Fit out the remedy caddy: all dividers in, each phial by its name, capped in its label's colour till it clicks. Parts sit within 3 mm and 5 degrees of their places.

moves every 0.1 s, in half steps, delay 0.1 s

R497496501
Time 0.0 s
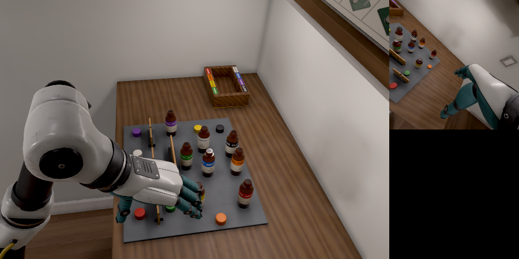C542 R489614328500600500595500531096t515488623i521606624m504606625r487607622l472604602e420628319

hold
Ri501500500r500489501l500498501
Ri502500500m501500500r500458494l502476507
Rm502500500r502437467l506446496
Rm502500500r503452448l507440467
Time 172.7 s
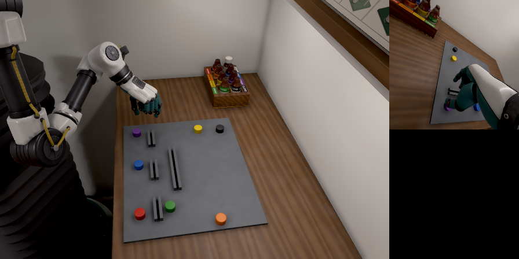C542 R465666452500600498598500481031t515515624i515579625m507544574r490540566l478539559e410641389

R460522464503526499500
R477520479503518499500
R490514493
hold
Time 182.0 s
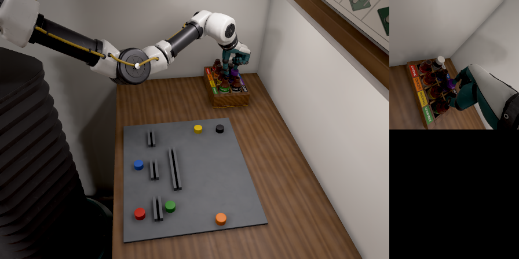C542 R539653504500600500569500573025t515518624i515572625m506544574r490540566l479539559e459614439

R484472496498506499500i499515500
R465462493496514498500i500503500
R434462484496524498500i500494500
R412474475496530498500i500492500
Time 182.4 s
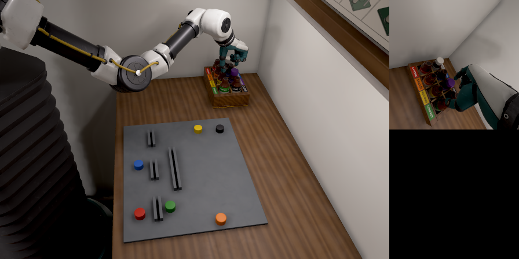C542 R535649502501600499573500568035t515515624i515586626m506544574r490540566l479539559e459616434

R408484473496530498500
R423492479496526498500
R443496484498520499500
R466496492498512499500
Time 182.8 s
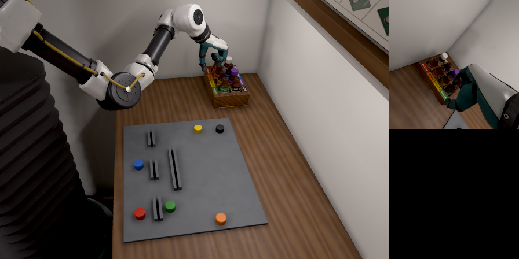C542 R519646498502600497585499553031t515515624i515579626m506544574r490540566l479539559e453624425

R484498496
hold
hold
hold
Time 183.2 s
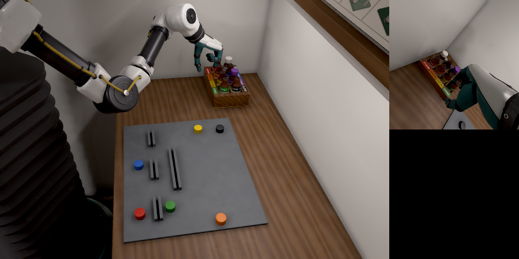C542 R516646497503600497587499550031t515515624i515579626m506544574r490540566l479539559e451627424

hold
R496496498
R495496497
hold
R496496498
hold
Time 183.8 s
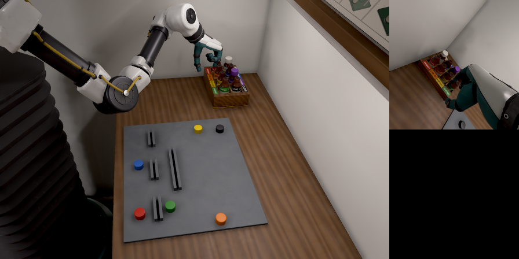C542 R516646497502600497587500550031t515515624i515579626m506544574r490540566l479539559e451626424

hold
B500500497
B501499487
B502498472
B503497457
